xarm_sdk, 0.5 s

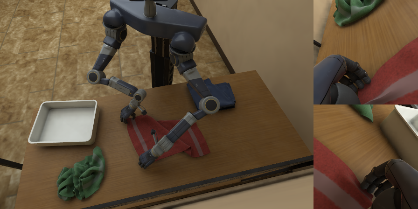R 389 8 17, 0 0 -100, 85 -52 0, 37, tips 15 19 125, 21 71 126, 4 72 125, -12 70 122, -27 72 109. L 563 250 17, 1 0 -100, -81 59 -1, 38, tips 15 -18 125, 21 -73 126, 4 -71 125, -13 -70 122, -27 -72 109. Base. Camera 726 426 1079, -44 -25 -86, -48 88 -1
right.set_servo_cartesian([389.5, 7.8, 17.0, 179.9, -0.3, 58.5])
right.set_gripper_position(329)
right.move_thumb(15.3, 19.1, 124.7)
right.move_index(21.0, 70.9, 125.7)
right.move_middle(4.3, 71.6, 125.4)
right.move_ring(-12.4, 70.1, 121.8)
right.move_little(-27.5, 72.1, 109.3)
left.set_servo_cartesian([563.1, 249.8, 16.8, -179.6, 0.2, -126.0])
left.set_gripper_position(340)
left.move_thumb(15.2, -18.5, 124.6)
left.move_index(21.0, -72.6, 125.8)
left.move_middle(3.9, -71.2, 125.1)
left.move_ring(-12.7, -70.4, 121.6)
left.move_little(-27.4, -71.9, 109.2)
base.move(0.0, 0.0, 0.0)

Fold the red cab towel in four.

right.set_servo_cartesian([383.7, 11.4, 13.7, 180.2, -0.1, 58.5])
right.set_gripper_position(156)
right.move_thumb(15.3, 29.1, 124.9)
right.move_index(21.0, 59.1, 125.8)
right.move_middle(4.3, 61.5, 125.3)
right.move_ring(-12.4, 58.5, 121.9)
right.move_little(-27.5, 62.4, 109.3)
left.set_servo_cartesian([556.1, 254.5, 11.1, -180.1, 0.1, -126.1])
left.set_gripper_position(179)
left.move_thumb(15.1, -26.5, 123.7)
left.move_index(21.1, -61.1, 125.4)
left.move_middle(3.9, -62.0, 125.2)
left.move_ring(-12.7, -60.7, 121.7)
left.move_little(-27.6, -62.2, 109.3)
base.move(0.0, 0.1, 0.0)
